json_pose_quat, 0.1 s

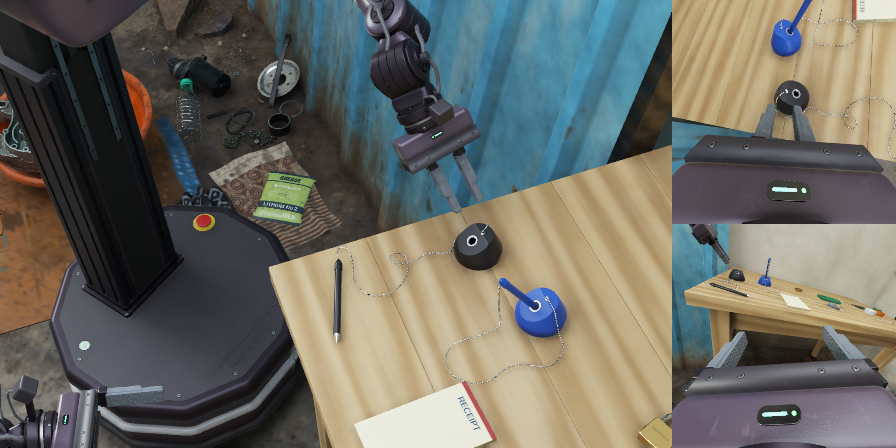R 444 -396 39, 74 67 -7, 65 -68 34, 110. L 593 116 71, 65 -18 -74, -47 -86 -21, 25. Camera 1032 -713 1223, -39 47 -79, 81 58 -5
{"right": {"position": [0.444, -0.396, 0.039], "rotation": [0.132, -0.625, -0.380, -0.669], "gripper": 0.110}, "left": {"position": [0.593, 0.116, 0.071], "rotation": [0.007, -0.894, 0.266, -0.362], "gripper": 0.025}}

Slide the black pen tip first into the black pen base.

{"right": {"position": [0.444, -0.396, 0.038], "rotation": [0.132, -0.625, -0.381, -0.669]}, "left": {"position": [0.570, 0.077, 0.076], "rotation": [-0.021, -0.891, 0.307, -0.334]}}
